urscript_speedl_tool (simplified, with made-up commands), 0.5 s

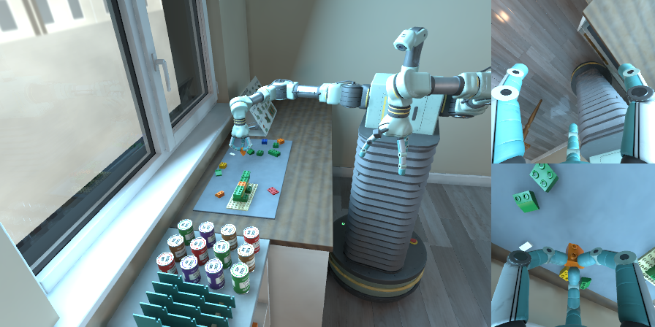R -70 748 1386, -1 100 0, -15 0 -99, 16, tips 0 -18 132, 13 8 130, -12 8 130. L 431 522 854, 0 100 0, -89 0 45, 142, tips 0 82 147, 71 -41 147, -71 -41 147. Base. Camera 841, -4 51 86, 100 7 0

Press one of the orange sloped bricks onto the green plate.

right: speedl(in_tool([0.001, 0.126, -0.011, 0.02, 0.02, -1.79]), a=5)
right: rq_move(222)
right: set_thumb([0.000, -0.011, 0.011])
right: set_index([0.014, 0.009, 0.012])
right: set_middle([-0.014, 0.007, 0.010])
left: speedl(in_tool([0.000, 0.000, 0.000, 0.00, 0.00, 0.00]), a=5)
left: rq_move(0)
left: set_thumb([0.000, 0.000, 0.000])
left: set_index([0.000, 0.000, 0.000])
left: set_middle([0.000, 0.000, 0.000])
set_base([0.000, 0.000, 0.000])
